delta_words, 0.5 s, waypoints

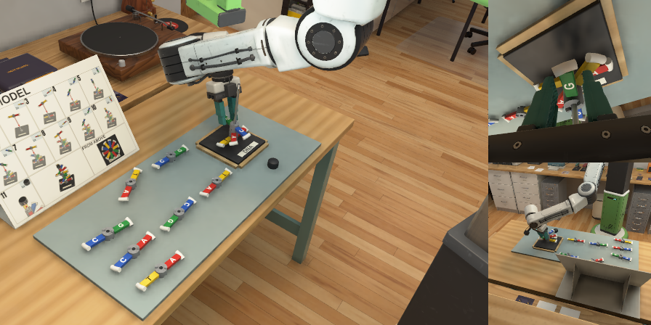R 33 810 1194, 21 94 -28, 79 0 61, 34. Base. Camera 1683, 6 63 77, 99 -10 0

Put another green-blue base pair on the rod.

R left 45 up 55 near 27 ccw 8 B500500500
